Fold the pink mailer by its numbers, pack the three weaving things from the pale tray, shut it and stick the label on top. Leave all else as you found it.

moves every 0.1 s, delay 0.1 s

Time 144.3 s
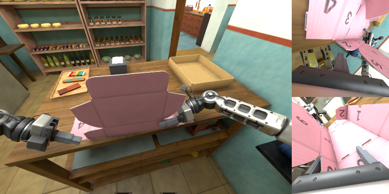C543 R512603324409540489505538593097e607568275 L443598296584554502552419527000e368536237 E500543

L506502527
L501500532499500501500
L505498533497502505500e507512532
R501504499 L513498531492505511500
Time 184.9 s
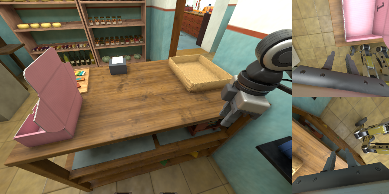C543 R561578304500600500466500406030e619547268 L382573288499600500599501489034e369540221 E500543

B497500514
B496500519
B495500524
R499499500 L499500499 B493500529
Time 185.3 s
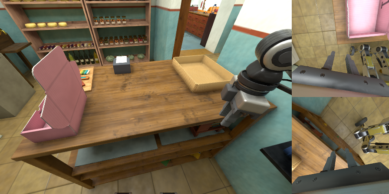C543 R561578304500600500466500406030e619547268 L382573288499600500599501489034e369540221 E500543

B492499533
B491499538
B491500542
B490500546
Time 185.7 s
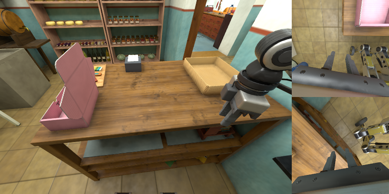C543 R560578304500600500466500406030e618547270 L381573288500600500599500489034e369540218 E500543

B488500551
R500500500 B487499555
L500500499 B487499558
B486499562
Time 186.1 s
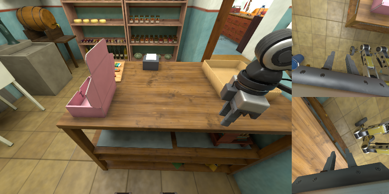C543 R560578304500600500466500406030e619547269 L381573288500600500599500489034e369540221 E500543

B485499566
R500500500 B484499569
B484499571
B483499574
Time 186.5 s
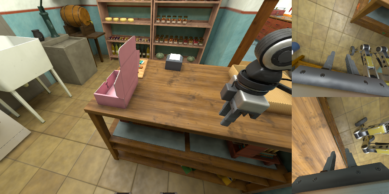C543 R560578304500600500466500406030e619547269 L381573288500600500599500489034e369540221 E500543

B483499577
R499500500 L500500499 B482499579
B482498581
B481498583
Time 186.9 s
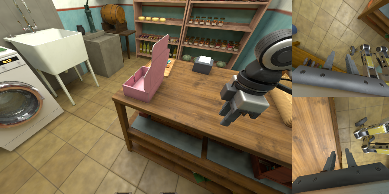C543 R560578304500600500466500406030e618547269 L381573288500600500599500489034e369540220 E500543

B481499584
B481499585
B481498586
B480498586
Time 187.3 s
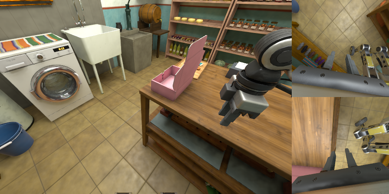C543 R560578304500600500466500406030e618547269 L381573288500600500599500489034e369540220 E500543

B480499586
B480499587
B481498587
B481498586
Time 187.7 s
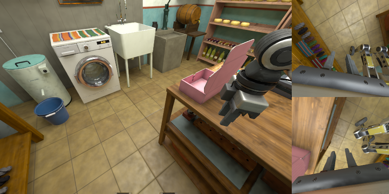C543 R560578304500600500466500406030e618547269 L381573288500600500599500489034e369540220 E500543

B481498584
B481499583
B481499582
B482499581
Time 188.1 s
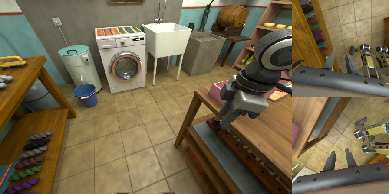C543 R560578304500600500466500406030e618547269 L381573288500600500599500489034e369540220 E500543

B482498579
B483498576
B483499573
B484499571
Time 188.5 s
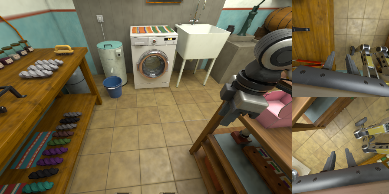C543 R560578304500600500466500406030e618547269 L381573288500600500599500489034e369540220 E500543

B485499568
R501500500 B486499564
R501500500 B486500561
B487500557
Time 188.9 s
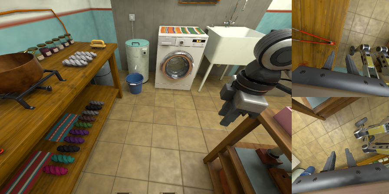C543 R560578304500600500466500406030e618547269 L381573288500600500599500489034e369540220 E500543

B488499554
L500500501 B489499550
B490500545
B491500540
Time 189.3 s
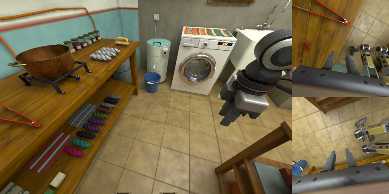C543 R560578304500600500466500406030e618547269 L381573288500600500599500489034e369540220 E500543

B492500536
B492499532
L501500501 B493500527
R501500499 B495500523
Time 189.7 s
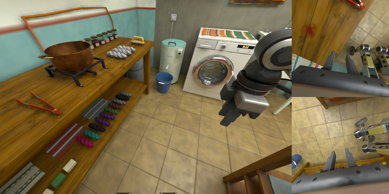C543 R560578304500600500466500406030e618547269 L381573288500600500599500489034e369540220 E500543

B497500518
B497500513
B498500507
hold
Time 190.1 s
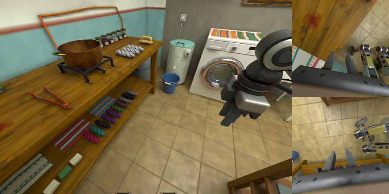C543 R560578304500600500466500406030e619547268 L381573288500600500599500489034e369540221 E500543

B502500499
B505500496
B509500493
B513500490
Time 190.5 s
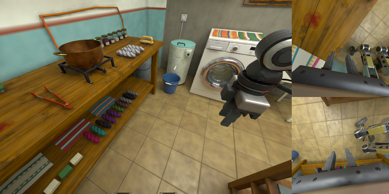C543 R560578304500600500466500406030e619547269 L381573288499600500599501489034e369540222 E500543

B517500488
B520500486
B523499483
B526499481
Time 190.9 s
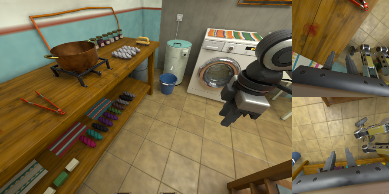C543 R560578304500600500466500406030e619547269 L381573288499600500599501489034e369540221 E500543

B530499478
R500500500 L500500501 B533500476
B537499473
B540499471
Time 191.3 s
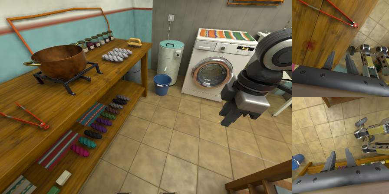C543 R560578304500600500466500406030e619547268 L382573288499600500599501489034e369540221 E500543

L501500501 B542499469
B545499466
B548498464
B551498462
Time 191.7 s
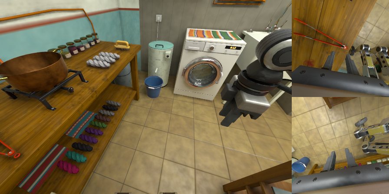C543 R560578304500600500466500406030e619547269 L382573289499600500599500489034e369540226 E500543

R501501500 B554498461
B557498459
B559498457
B560498455
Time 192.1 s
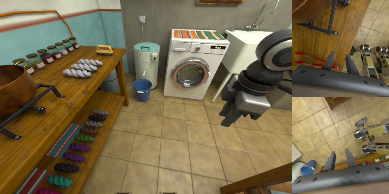C543 R561578304500600500466500406030e620547270 L382573289500600500599500489034e369540227 E500543

B562497454
B565497452
B567497451
B569497450
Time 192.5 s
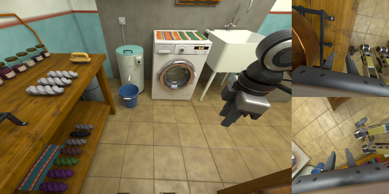C543 R561578304500600500466500406030e619547268 L382573289500600500599500489034e369540221 E500543

B570497449
B571496447
B572496446
B573496446
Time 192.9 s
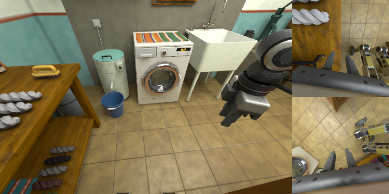C543 R561578304500600500466500406030e619547268 L382573289500600500599500489034e369540221 E500543

B574496445
B575496445
B576497444
B576497444
